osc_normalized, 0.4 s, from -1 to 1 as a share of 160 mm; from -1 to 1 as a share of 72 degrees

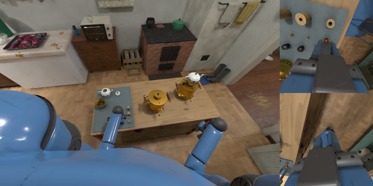R 385 -364 170, 7 -3 -100, -52 -85 -1, 32. L 352 246 58, 0 1 -100, -93 -38 0, 34. Base. Head 14 56. Camera 99 18 947, 55 14 -83, 25 -97 0

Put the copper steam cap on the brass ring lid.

[0.000, 0.000, 0.000, 0.000, 0.000, 0.000, 0.32, -0.009, 0.012, -0.108, -0.007, -0.002, 0.000, 0.28, 0.000, 0.000, 0.000, 0.000, 0.000]
